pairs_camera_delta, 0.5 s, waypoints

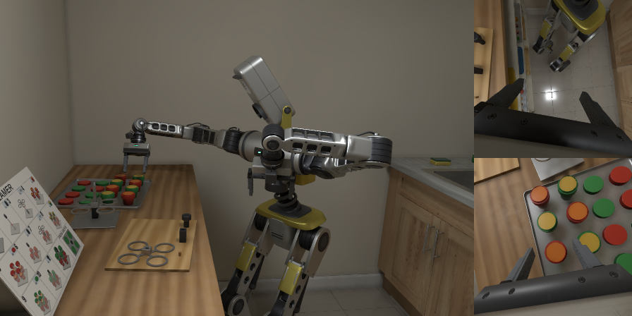R -451 54 1791, -4 96 -28, -100 -4 1, 74. L 104 107 1248, 2 78 63, 99 7 -12, 110. Base. Camera 607, 4 -97 -24

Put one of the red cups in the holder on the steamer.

R: position x=-3 y=+48 z=+18 rotation rx=+0.2 ry=+0.1 rz=-0.2 | L: position x=+0 y=+1 z=+0 | base forward=+0 left=+0 turn_left=+0.0
